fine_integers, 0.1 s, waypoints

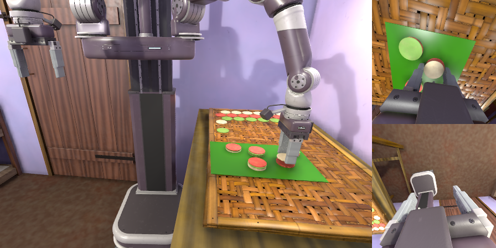R 348 -223 302, 0 0 -100, 0 -100 0, 94. L 388 498 71, 0 0 -100, 100 -7 0, 51. Base. Camera 924 198 377, -93 -1 -37, -2 100 1
34772,-22324,30167,31405,-1,-41,9400,38817,49799,7137,-23010,-21383,44,5062,0,0,0

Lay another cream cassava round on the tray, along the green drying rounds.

34748,-22353,30171,31418,0,-18,9400,31566,48045,8958,-23026,-21386,-108,5040,-8,13,-3
